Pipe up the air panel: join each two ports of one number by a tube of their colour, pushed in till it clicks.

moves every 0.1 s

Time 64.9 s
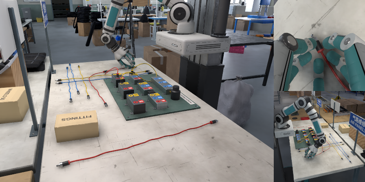C523 R486601612564577508424564490021t500481647i520494647m512514646r488514646l481494647e491463589

R499502499t500510500i489504500m493493501r506494501l510503500
R499502499t500510495i486505493m491490493r509490493l514505492
Rt500523485i469510476m480475476r520475476l531511476
R499501500t500532474i459513458m474466457r527466457l541514457
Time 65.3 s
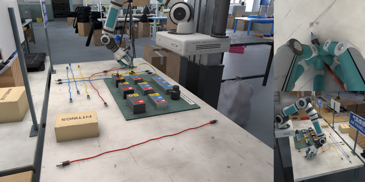C523 R486602611564577508424564490002t500492643i509497644m506507644r494507644l492497644e490464589

Rt500527478i464512464m477469463r524469463l537512463
R499500500t500496502i502499501m500501501r500501501l499500501
Rt500498501i498500500m498498499r502498499l503501499
Ri497501499
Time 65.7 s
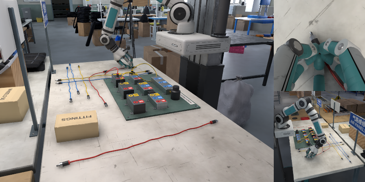C523 R485603611564577508424564490005t500489645i511496645m507508645r494508645l490496645e490465589

hold
R502497500t500504498i494503496m495495496r504495496l506503496
R502495500t500500501i500501501m499501501r500501501l500501501
R501492500t500508495i487505492m492490492r508489492l513505492
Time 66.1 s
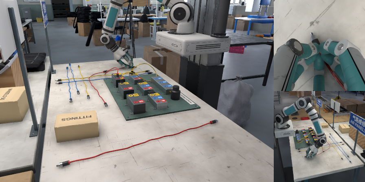C523 R485601611564577508424564490007t500489646i511496646m507509646r493509646l489496646e490464589

R501490499t500522484i470510474m481474474r520474474l531510474
R501490499t500500501i500500501m499500501r501500501l500500501
R501494500t500510494i485505489m489487489r510487489l516505489
Rt500512493i482506488m488485487r511485487l518506487
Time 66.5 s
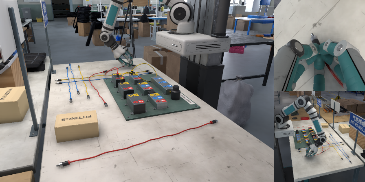C523 R485598611564577508424564490003t500490645i509497645m506507645r494507645l491497645e492461588

Rt500499501i500500501m500501501r500501501l499500501
Rt500506496i490504494m493491493r508491493l511504493
R501497500t500514491i480507485m487483485r513482485l521507485
R501493500t500499501i500501500m499500500r501500500l500501500
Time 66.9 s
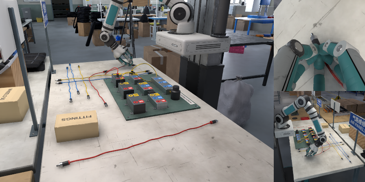C523 R485598611564577508424564490003t500491645i509497645m506507645r494507646l491497645e492461588

R501489500t500505498i492503496m494493495r506493495l508503495
Rt500511493i483506489m489485488r511485488l517506488
R501497500t500500501i500500501m499500500r501500500l500500501
Rt500499501i501500501r500501501l499500501
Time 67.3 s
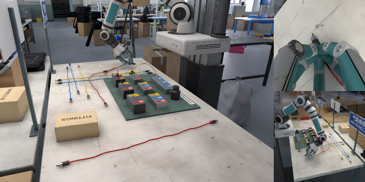C523 R485595612564577508424564490006t500489647i510496647m507509647r493509647l489496647e493459588

hold
R501496500
R501487500r502499499
R502484499
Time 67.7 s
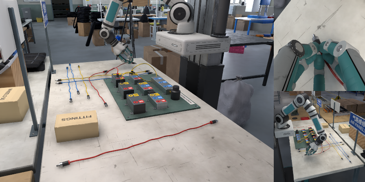C523 R485592612564577508424564490009t500488647i512496647m508510648r492510648l488496647e494458587

Rm497498498r502498498
R501498500m496498498r503498498
Rm496497498
Rr503497498
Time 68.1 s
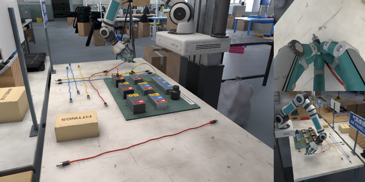C523 R485591612564577508424564490009t500488647i512496647m508510647r492510647l488496647e495456587

Rm496497498
Rr504497497
R501493500m495497497
R501482500501501501500
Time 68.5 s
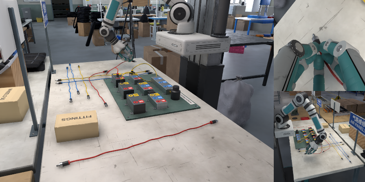C523 R485589612564577508424564490008t500488647i511496647m507509647r492509647l488496647e496456587

R501467499503502503500r505497497
R502452498504503505500
R503446491505505506500m495497497r506497497
R506449478505506506500
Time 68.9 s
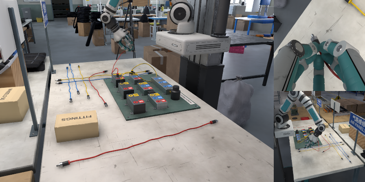C523 R486568609558581510419558499008t500488647i511496647m507509647r492509647l488496647e509442581

R509461463506506506500
R512478450506506507500m495496497r507497497
R513491444506507508500
R514497442506508509500r507496497
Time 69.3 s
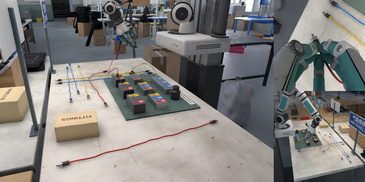C523 R491560586549586513413547512007t500488647i512496647m507509647r493509647l488496647e526431569

R514499441505509509500m494496497
R514500441505509510500
R514500442505509510500r507497497
R514500442505510510500
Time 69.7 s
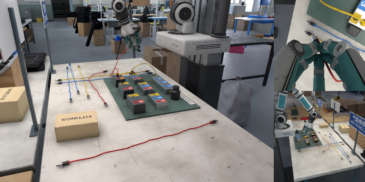C523 R497560561537592516409531528007t500488647i512496648m507509647r493509647l488496647e539426560

R513500441505511511500m493496497
R513500441504511511500
R513500441503510511500r508497496
R513500442503510511500
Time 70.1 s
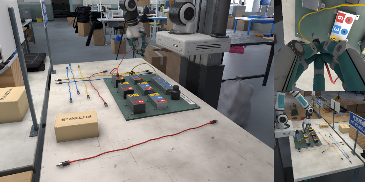C523 R503560534523596519411513543007t500488647i512496648m507509647r493509647l488496647e548425557

R513500441503511512500m493496496
R513500441503511512500
R513500441502510511500m493497496
R512500441501510511500
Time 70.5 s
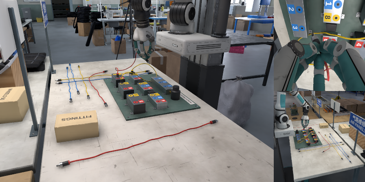C523 R509560509508597522418494557006t500488647i512496648m507508647r493508647l488496647e549426551

R512500441501510511500
R513500441501510510500m493497495
R513500441501509510500
R513501441500509509500
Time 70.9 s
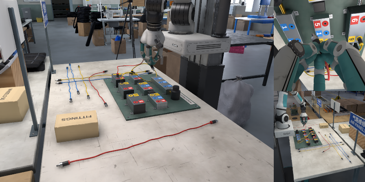C523 R515560482496597524429480568006t500488647i512496648m507509646r494508647l488496647e547428538

R513504442500508509500m492497496r508497496
R512511444500507509500m491497496
R510523453499507508500r507497496
R507539469499506507500
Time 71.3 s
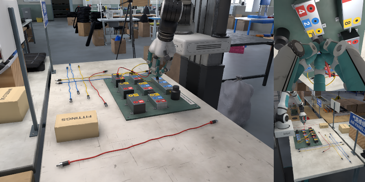C523 R520568460486596525440471575006t500488647i512496648m507508646r494509646l488496647e547436519

R504544484499504505500
R502536495499503503500m491497496
R500523501499502502500m490497496
R500510502
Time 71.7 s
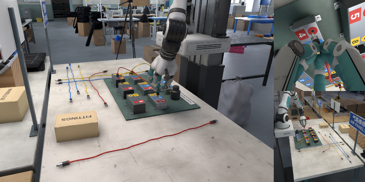C523 R520582457482595526445469577006t500488647i512496648m507509646r494509646l488496647e546445507

hold
hold
hold
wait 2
R499499502
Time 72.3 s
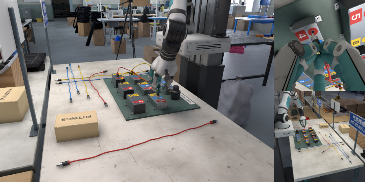C523 R520582457482595525445469578006t500488647i512496648m507508647r494509646l488496647e546445507

hold
hold
Rm490497496
hold
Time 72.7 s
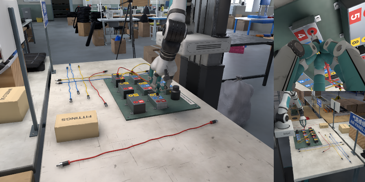C523 R520582457482595525445469578006t500488647i512496648m506508647r493509647l488496647e546445507

hold
R500501499
R500503499
R500503501
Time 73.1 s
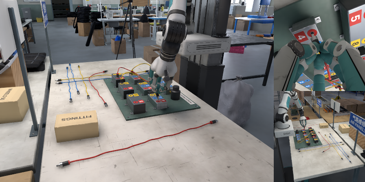C523 R520583457482595525445469578006t500488647i512496648m506508647r493508647l488496648e546446506

R500502504
R500502505m491498496r509498496
R500502504
R500503504
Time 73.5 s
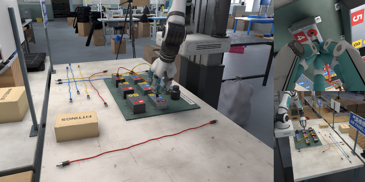C523 R520584458482595525445469578006t500488647i512496648m506508647r493509647l488496648e546446506

R501503503
R501503502
R502502500m492498496
R504500497
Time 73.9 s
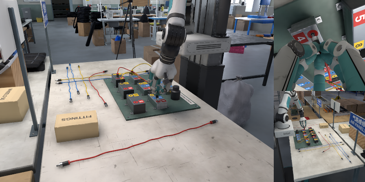C523 R520586458482595525445469578007t500488647i512496648m506509647r493509647l488496648e546446505

R504499496m492497496r509497496
Rr509496496
hold
hold
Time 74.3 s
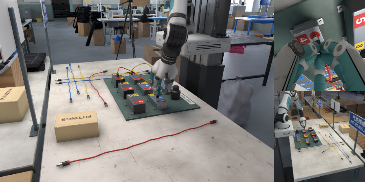C523 R521585457482595525445469578007t500488647i512496648m506509647r494509647l488496648e546447505

R501501500498500499500r509496496
R501501500496500498500
R500500500495500497500m492496496
R500500500495500496500
